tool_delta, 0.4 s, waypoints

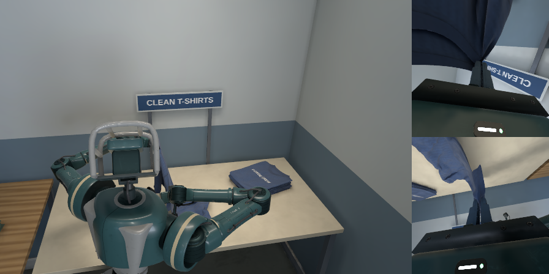R -127 893 1127, -24 64 73, -95 0 -32, 5. L -246 817 1525, 65 33 69, -73 0 69, 2. Base. Camera 2045, 2 46 89, 100 -3 0

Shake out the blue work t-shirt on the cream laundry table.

R500500500500500500499 L500500500500500500498 B500500500
